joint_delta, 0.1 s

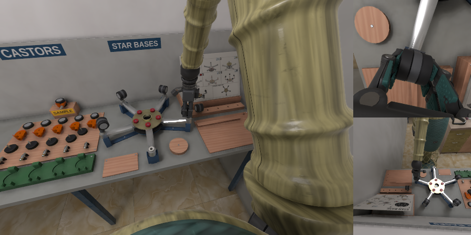R joints 149 -1 -14 116 13 -35 96, 652 -331 138, 0 0 -100, 88 -47 0, 44. Torso joints 576. Base. Head -24 42. Camera 128 -36 624, 68 -30 -66, -40 -91 0

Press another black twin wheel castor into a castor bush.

R502499500499499495503481 B500500500 E501500
